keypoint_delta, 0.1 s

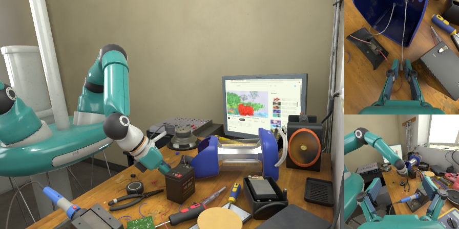R -364 77 416, 86 7 51, 51 6 -86, 96. L -19 332 597, 60 79 15, 25 0 -97, 14. Camera 1101, -2 23 97, 100 9 0

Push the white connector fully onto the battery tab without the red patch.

R500500500 L501502499497501508500500495
